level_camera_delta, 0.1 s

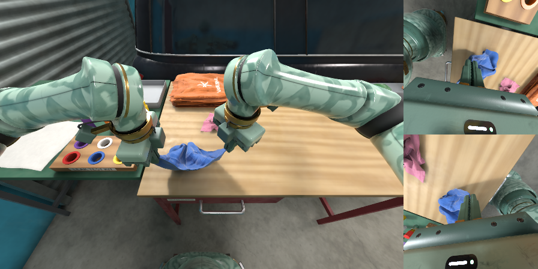R 79 313 228, -1 99 10, 61 8 -79, 2. L -126 311 190, 0 100 10, 2 -10 100, 3. Base. Head 0 49. Camera 1250, 0 75 66, 100 0 0

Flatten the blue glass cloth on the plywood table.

R509475495502515501503 L501474503502499500503 B500500500 E500499
